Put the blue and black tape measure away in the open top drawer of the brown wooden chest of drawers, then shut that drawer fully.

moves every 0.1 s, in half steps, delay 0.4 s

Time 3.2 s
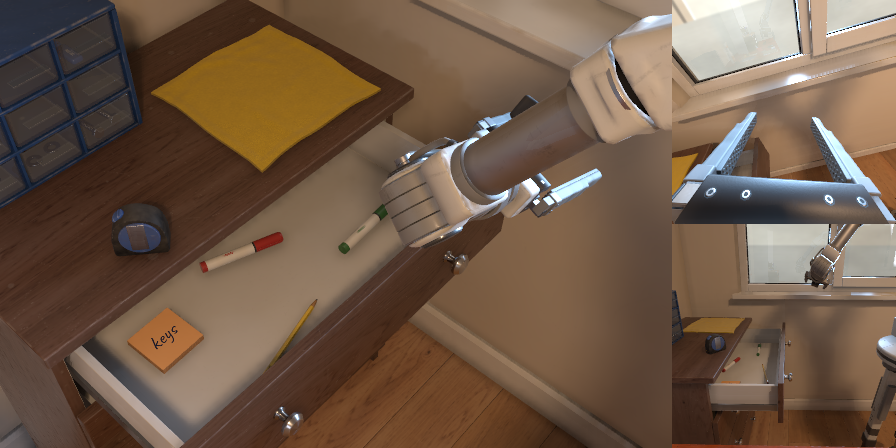C547 R563644410567534567559530425080e570560338

hold
R496500500500498500500
R489502502500494500500
R475504506499486498500
R460506508498476497500
R445508514497468495500
R436508515497462495500
R431510515496460493500
R430510513496460493500
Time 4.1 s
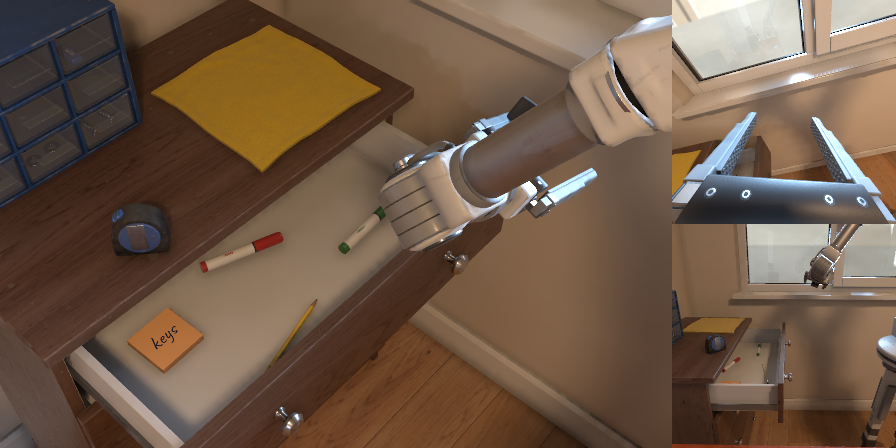C547 R561645411564533569562530428080e570560338

R429512512496460493500
R428510513496460493500
R429510512496460493500
R430510513495458492500
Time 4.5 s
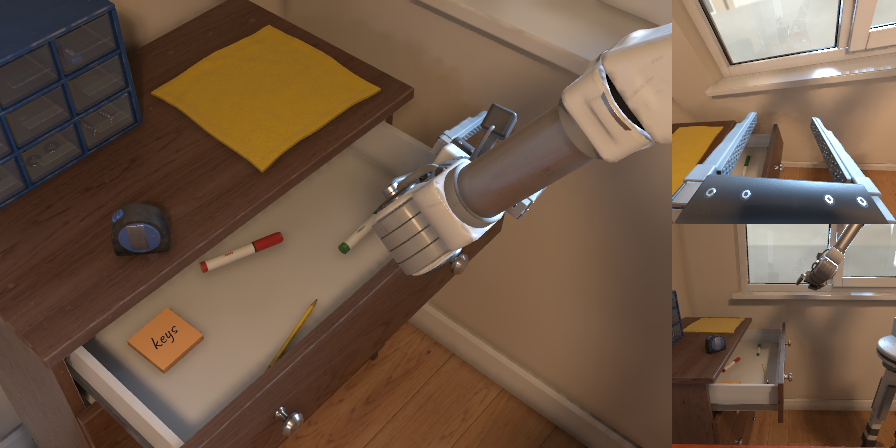C547 R549646414547533582579526444080e569560337

R432510512495458492500e509500506
R431510511496460490500
R433512509496460490500
R430510509495460489500
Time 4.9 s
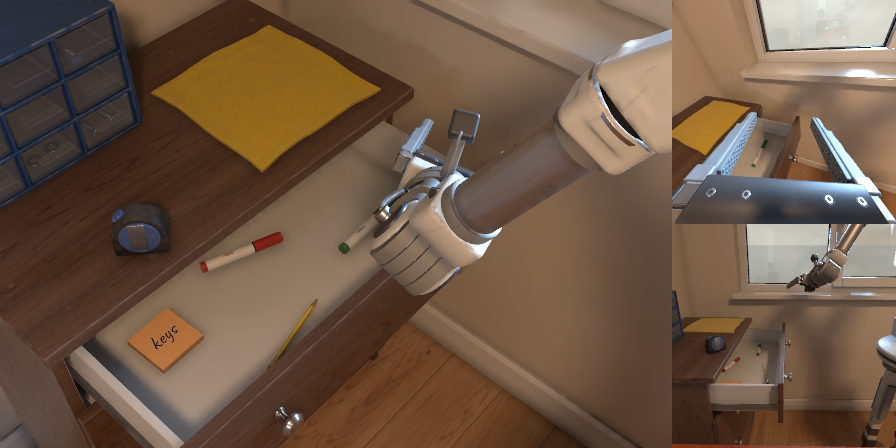C547 R535648416526534591592520466080e568560337

R433510509494460490500
R432510508495460489500
R433512507494462487500
R432512505494462487500
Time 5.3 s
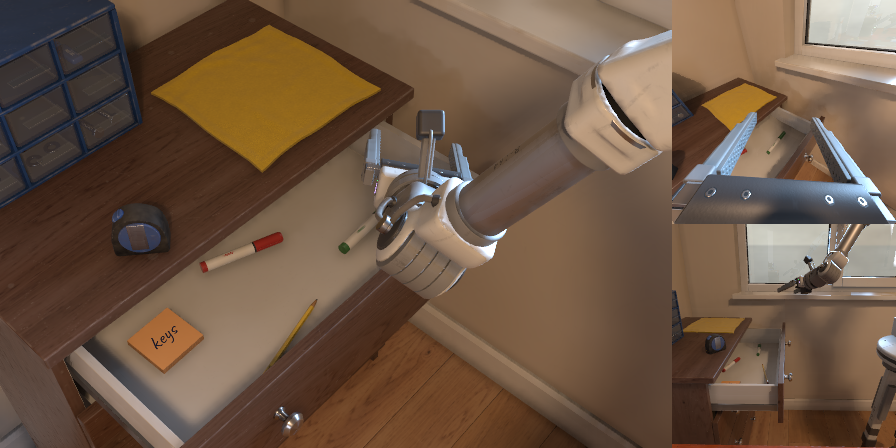C547 R521651418503536593599513492080e568561338

R433512507493462488500
R435512506493460488500
R435512506494460487500
R437512505493460485500
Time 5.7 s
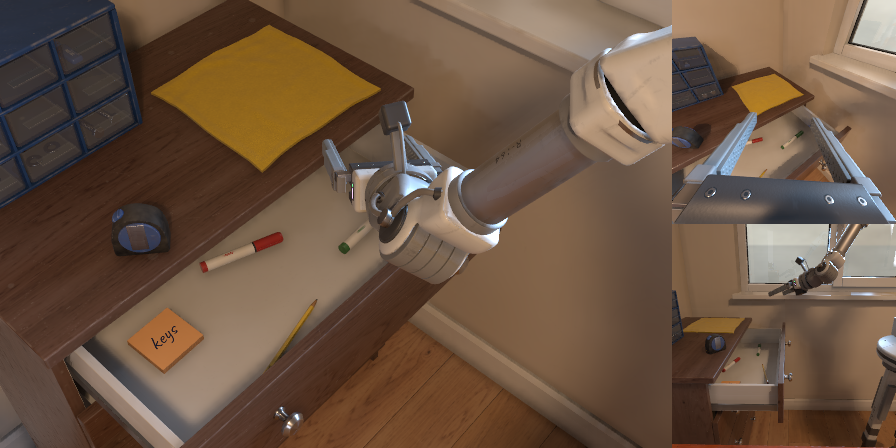C547 R508653420481540590598505518080e569561340

R437512502491462486500
R438512504491462486500
R438512504491462486500
R440514502490462485500
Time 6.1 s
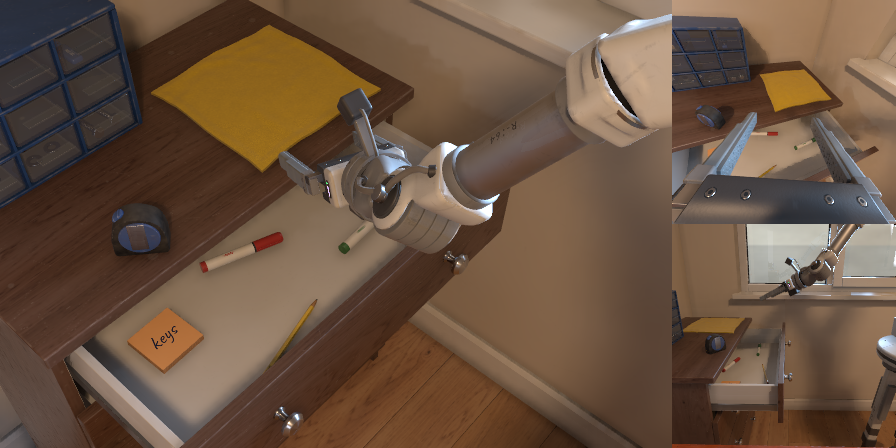C547 R495655421463546581590498543080e570563342

R439512501490462485500
R439512501490462485500
R440512502489464486500
R442512501489464486500e448526504
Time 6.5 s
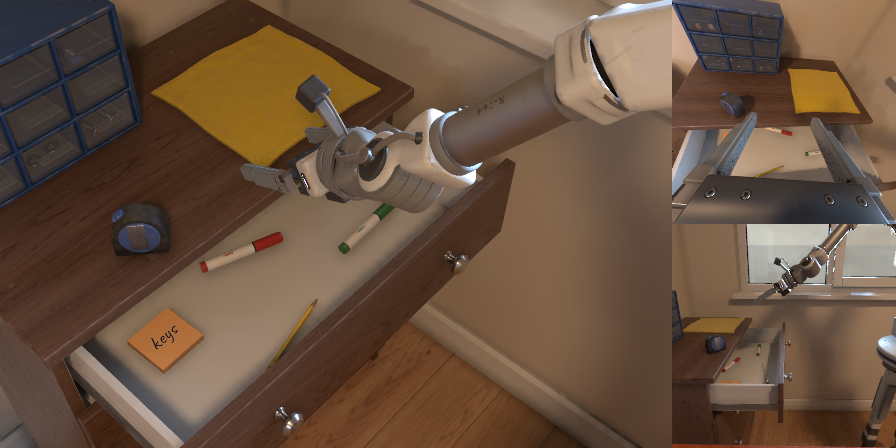C547 R483658422449555566576493565080e569565346

R442516501489464486500
R443518500489464486500
R443526500488464484500e437554516
R445534499488464484500e436566522
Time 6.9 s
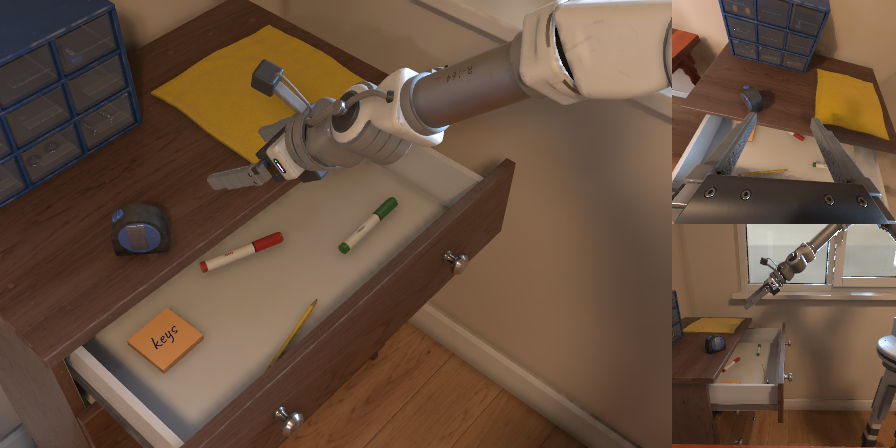C547 R471660422440564548556491582080e563569348

R447544498489466486500e435578525
R453548497488470489500e441582526
R463544497491476489500e450576522
R473532498493484493500e465558515
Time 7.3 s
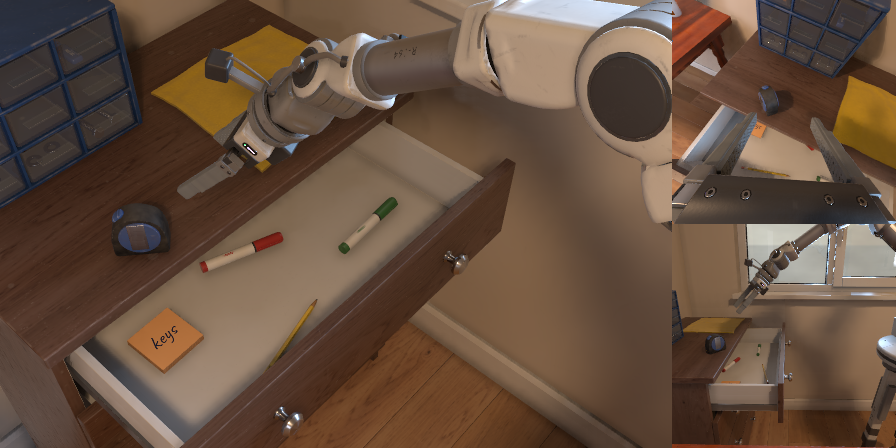C547 R460664422438574528534493594080e551577350

R486520500496490498500e481536507
Re494514502
hold
hold
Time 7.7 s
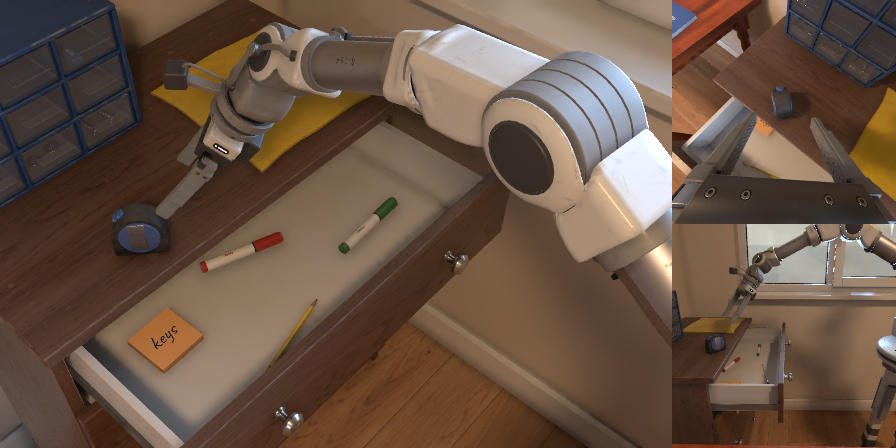C547 R450672422441581509513499599080e539592355

hold
R496508500
R487518501
R473536503
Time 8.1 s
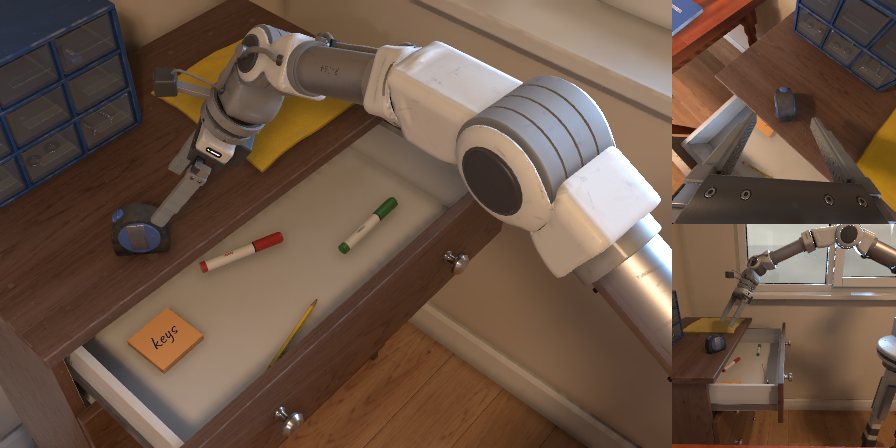C547 R448675422442581505508500600080e537597356

R463550505502498499500
R456562504
R453566504
R458558505
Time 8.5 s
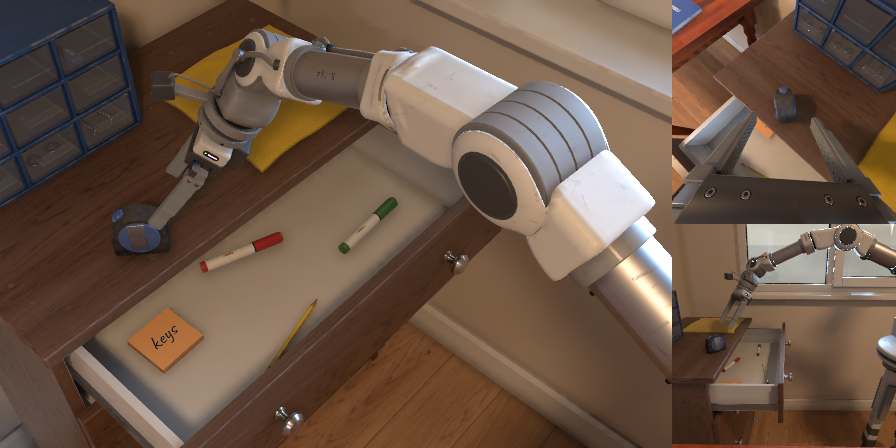C547 R447677422442581505509500600080e536599356

R467548504
R476534503
R482524502
R489512502
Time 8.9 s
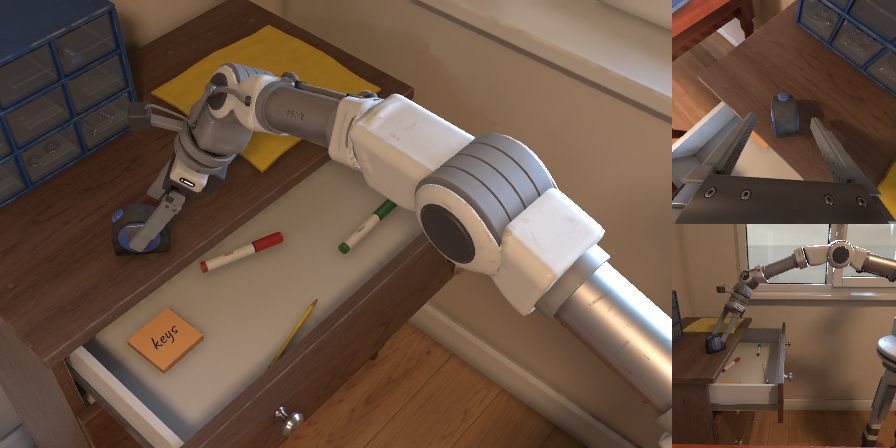C547 R438689423443582505508500600080e530613358

hold
R498500501
R500502500500500500460
R500502500498500501460
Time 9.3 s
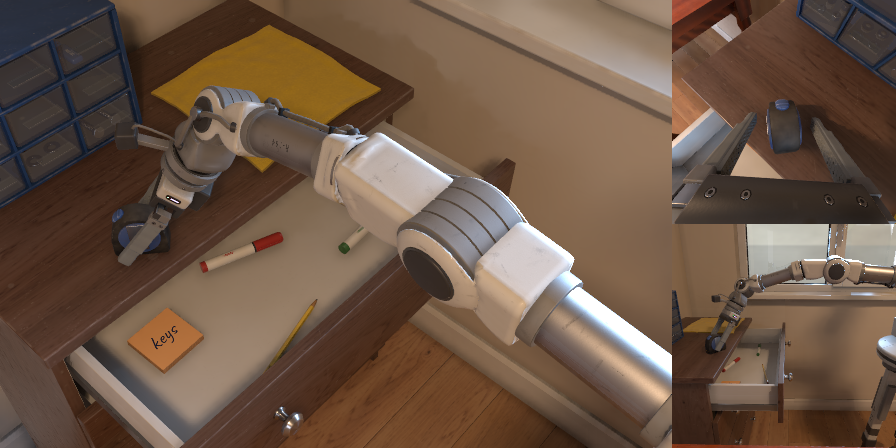C547 R434695423442582505508500600080e528626359

R500500500500500500460
R500500500500500500500
hold
R500500500500500500460
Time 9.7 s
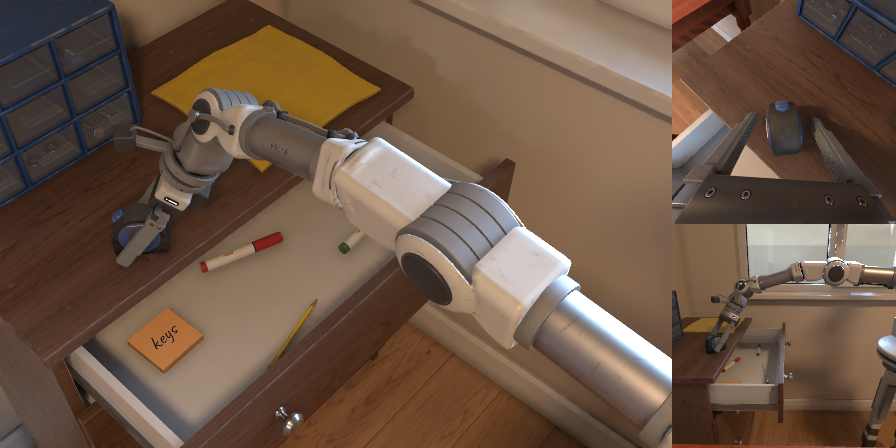C547 R433696423442581505508500600080e527627359

R500500500500500500460
R500500500500500500460
R500500500500500500467
hold
